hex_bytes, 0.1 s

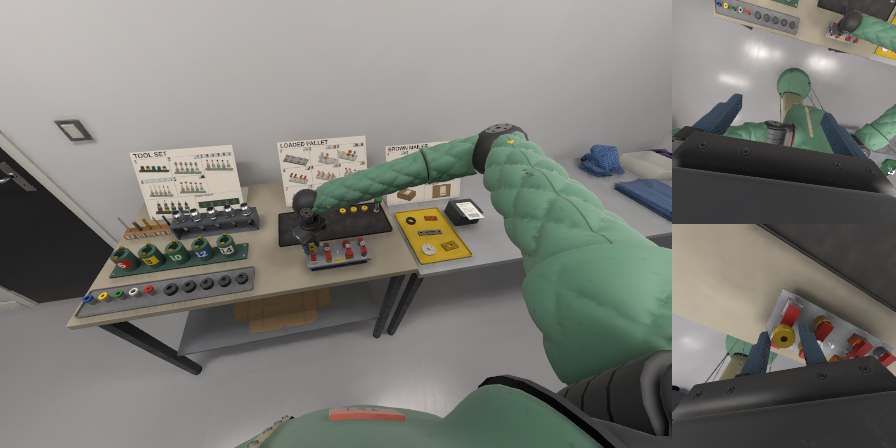R -85 644 516, 0 100 0, 64 0 76, 40. L -319 -130 225, 0 100 0, 98 0 17, 110. Base. Head -10 45. Camera 740, 0 71 70, 100 0 0

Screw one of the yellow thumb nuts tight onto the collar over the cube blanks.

8018008057FF7FF7B3FFF800800800800800800000800800800800800
